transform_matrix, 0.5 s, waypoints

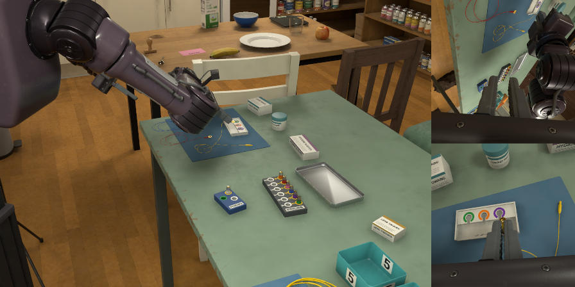R 599 -380 59, 39 -60 -70, -88 -47 -9, 3. L 466 -136 173, -1 -84 -55, 54 -47 70, 14. Camera -760 -753 731, 84 26 -48, 28 -96 -2
right matrix: 0.276 -0.879 0.388 0.599 -0.650 -0.468 -0.598 -0.380 0.708 -0.088 -0.701 0.059; gripper: 0.003
left matrix: 0.844 0.536 -0.011 0.466 0.285 -0.465 -0.838 -0.136 -0.454 0.705 -0.545 0.173; gripper: 0.014

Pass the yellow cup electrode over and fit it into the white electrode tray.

right matrix: 0.332 -0.868 0.369 0.618 -0.570 -0.496 -0.655 -0.393 0.751 0.007 -0.660 0.030; gripper: 0.000
left matrix: 0.844 0.536 -0.011 0.466 0.284 -0.465 -0.838 -0.136 -0.454 0.705 -0.545 0.173
